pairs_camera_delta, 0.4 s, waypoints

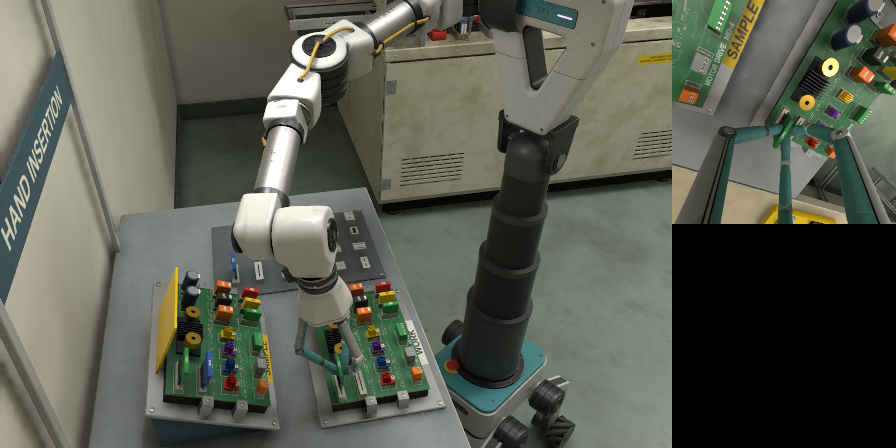R 7 238 1024, 16 77 62, 97 -25 6, 1, tips 0 -7 198, 4 6 195, -5 6 195. Base. Camera 892, -1 -79 -61

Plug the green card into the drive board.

position x=+0 y=-1 z=+2 rotation rx=-2.9 ry=+1.0 rz=-0.7 grip=+17 thumb thumb_x=+0 thumb_y=+20 thumb_z=-8 index index_x=-17 index_y=-18 index_z=-11 middle middle_x=+17 middle_y=-16 middle_z=-11 | base forward=+0 left=+1 turn_left=+0.0
